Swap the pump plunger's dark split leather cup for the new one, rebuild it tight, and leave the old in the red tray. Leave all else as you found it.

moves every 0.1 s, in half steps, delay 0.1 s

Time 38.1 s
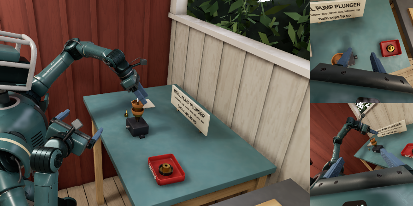C527 R448619445521507597590538478110e433685366 L497636520558581498497500400055e410600574

L541530405499512498500
L541536407499512498500
L540540410499512498500
L539546413499512498500
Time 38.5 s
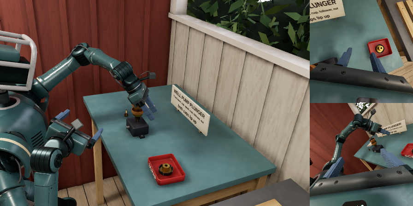C527 R448619445521507597590538478110e433685366 L506643499558581492487500401055e422601560

L537550414499512498500
L536554416499514498500
L535560417500514500500
L532566425500514500500
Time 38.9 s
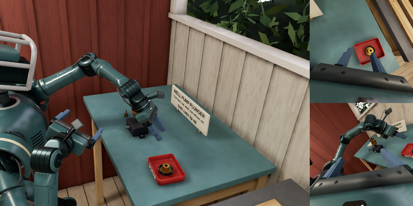C527 R448619445521507597590538478110e433685366 L515655480558581486477500403055e433608546

L528570435499514498500
L520564453499512498500
L511552474
L506532490499502498500
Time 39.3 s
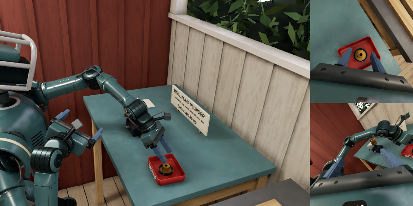C527 R448619445521507597590538478110e433685366 L520669467556580481468500405055e439618534

L503514496
L500506500
hold
hold
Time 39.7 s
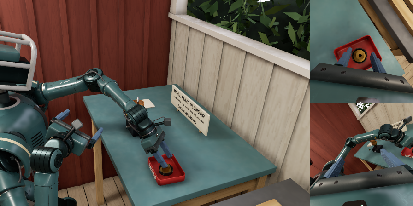C527 R448619445521507597590538478110e433685366 L521672467557580480468500405055e440620533

hold
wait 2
L498512501500500500489e499496498
L498524501
L497528499
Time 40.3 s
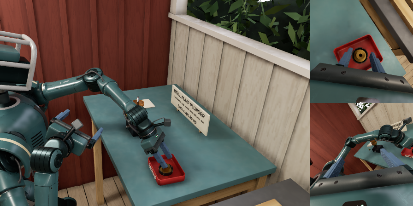C527 R448619445521507598590538478110e433685366 L520674467557580481468500405047e440620533

L497526499
L500516500
hold
hold
